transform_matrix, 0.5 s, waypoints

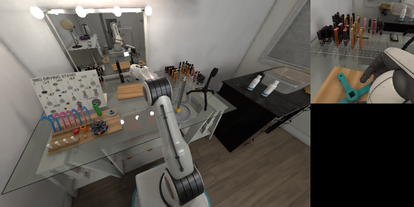R 852 -138 71, 50 -9 -86, -17 -99 1, 30, tips 22 31 177, 22 102 178, 9 62 105, -14 57 93, -30 55 85. Base. Camera 19 128 632, 68 -25 -69, -34 -94 0
matrix: 0.849 -0.167 0.501 0.852 -0.141 -0.986 -0.089 -0.138 0.509 0.005 -0.861 0.071; gripper: 0.030; thumb: 0.022 0.031 0.177; index: 0.022 0.102 0.178; middle: 0.009 0.062 0.105; ring: -0.014 0.057 0.093; little: -0.030 0.055 0.085
base: 0.000 0.000 0.000

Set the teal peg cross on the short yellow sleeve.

matrix: 0.850 -0.167 0.499 0.873 -0.140 -0.986 -0.091 -0.141 0.508 0.008 -0.862 0.036; gripper: 0.031; index: 0.021 0.102 0.178; ring: -0.014 0.057 0.094
base: 0.000 0.000 -0.001
